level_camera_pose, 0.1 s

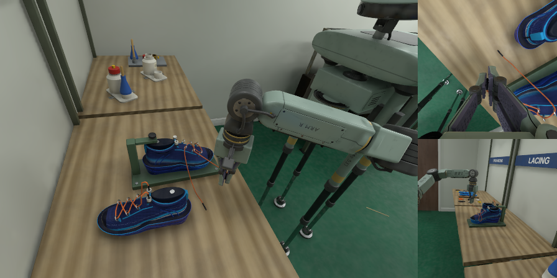R 92 438 368, -1 100 1, -96 -1 29, 3. Base. Camera 577, 6 64 77, 100 -10 0
R523610342499600501404499529003 B500500500

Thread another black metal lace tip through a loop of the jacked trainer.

R530608333499600500404499529000
